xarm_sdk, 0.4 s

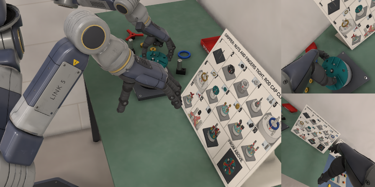R 375 -380 327, 0 0 -100, 100 0 0, 96, tips 15 -12 123, 21 106 124, 4 106 125, -13 107 122, -28 104 102. L 548 83 114, -9 1 -100, -99 11 9, 73, tips 16 -4 125, 24 -93 126, 7 -92 125, -10 -42 57, -22 -41 52. Base. Camera 199 -973 865, 20 74 -64, 96 -28 -2
right.set_servo_cartesian([374.8, -380.3, 327.0, -179.9, 0.0, 90.0])
right.set_gripper_position(850)
right.move_thumb(15.0, -12.1, 123.1)
right.move_index(21.1, 105.7, 124.2)
right.move_middle(4.0, 106.3, 125.3)
right.move_ring(-12.5, 106.7, 121.6)
right.move_little(-28.1, 104.4, 102.2)
left.set_servo_cartesian([547.8, 82.6, 113.8, 174.7, -0.2, -96.2])
left.set_gripper_position(647)
left.move_thumb(16.3, -4.2, 124.8)
left.move_index(24.1, -92.6, 125.8)
left.move_middle(6.5, -91.8, 125.4)
left.move_ring(-9.9, -41.5, 56.8)
left.move_little(-21.6, -41.1, 51.9)
base.move(0.0, 0.0, 0.0)

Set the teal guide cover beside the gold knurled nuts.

right.set_servo_cartesian([375.2, -380.5, 326.6, -179.9, 0.0, 90.0])
right.move_thumb(14.9, -12.0, 123.1)
left.set_servo_cartesian([554.6, 103.8, 142.9, 174.6, -0.1, -98.6])
left.set_gripper_position(515)
left.move_thumb(17.5, -40.3, 119.6)
left.move_index(22.8, -74.1, 125.8)
left.move_middle(6.3, -74.2, 123.3)
left.move_ring(-10.1, -42.7, 55.7)
left.move_little(-21.5, -41.8, 51.1)
